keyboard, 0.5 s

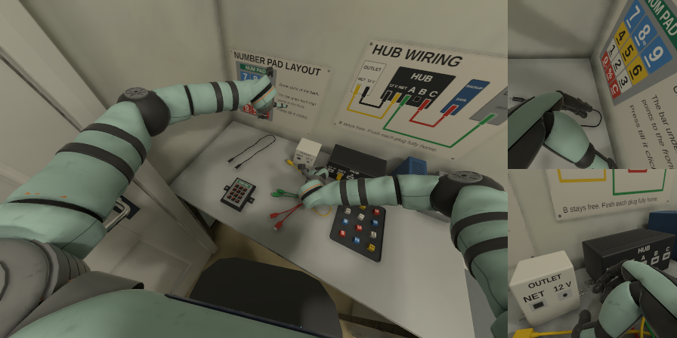R 222 551 409, -21 63 75, 96 -1 28, 17, tips 14 19 91, 14 60 92, 5 37 62. L 74 391 577, 72 51 46, 68 -63 -37, 81, tips 13 10 103, 18 -89 104, 3 -89 105. Base. Head 11 49. Camera 616, -1 80 60, 100 1 0

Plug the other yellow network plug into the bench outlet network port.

R> a16 f19 w6 i1 q9 j1
